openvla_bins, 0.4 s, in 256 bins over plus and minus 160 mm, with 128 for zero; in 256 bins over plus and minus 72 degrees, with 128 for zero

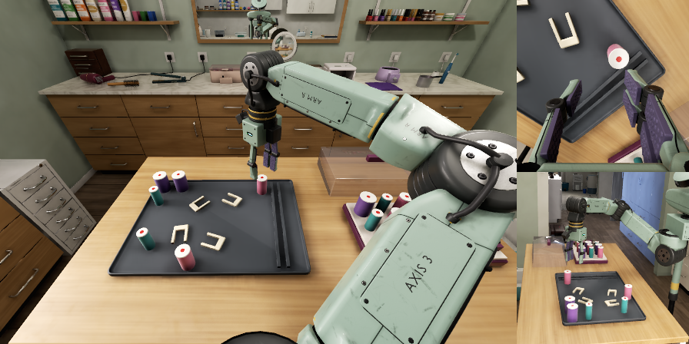R 11 -11 560, 1 78 62, 70 -45 56, 52. Base. Camera 473, 0 -78 -63

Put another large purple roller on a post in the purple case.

37 118 143 128 128 128 111 128 128 128
